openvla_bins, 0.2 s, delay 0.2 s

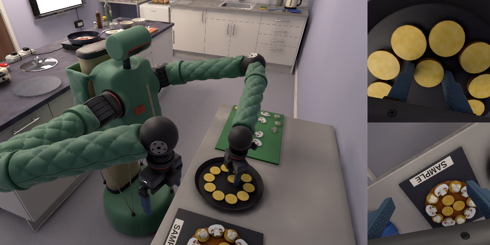R -57 199 671, -1 81 58, 61 -46 65, 110. L 201 224 991, 0 81 58, 30 56 -78, 43. Camera 775, 1 -81 -58

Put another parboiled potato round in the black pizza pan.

128 128 128 128 128 128 255 128 124 125 128 128 128 134
